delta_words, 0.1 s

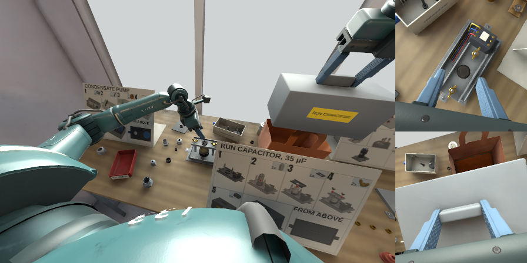R 330 126 307, 7 95 29, 97 0 -24, 59. L 16 415 428, 41 91 5, 11 0 -99, 50. Base. Head 21 44. Camera 1419, 0 69 72, 100 0 0

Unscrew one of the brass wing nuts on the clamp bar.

R left 1 up 1 tipaway 0 close 10 L right 1 near 1 ccw 1 B500500500
